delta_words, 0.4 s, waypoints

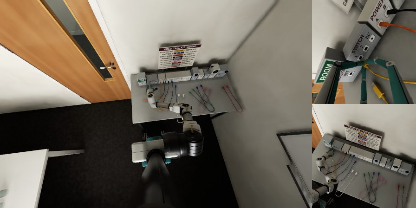R -83 1154 685, -11 54 83, 7 84 -54, 7, tips 0 -5 197, 11 5 199, -12 6 198. Base. Camera 1203, 0 93 36, 100 0 0

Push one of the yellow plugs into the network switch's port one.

R left 2 away 14 tipaway 0 close 1t500508497i476494490m524493490 B500500500
